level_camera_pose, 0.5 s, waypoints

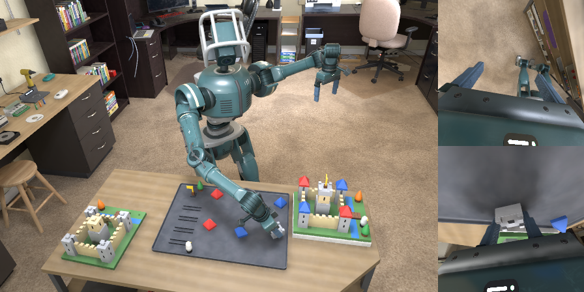R 164 979 840, 47 87 17, -34 0 94, 48. L 460 691 1377, 1 100 0, -84 0 -55, 110. Base. Camera 1006, -3 57 82, 100 5 0
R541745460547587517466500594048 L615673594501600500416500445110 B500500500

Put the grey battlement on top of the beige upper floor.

R521730462540586531439499579036 L615673594500600500416500446110
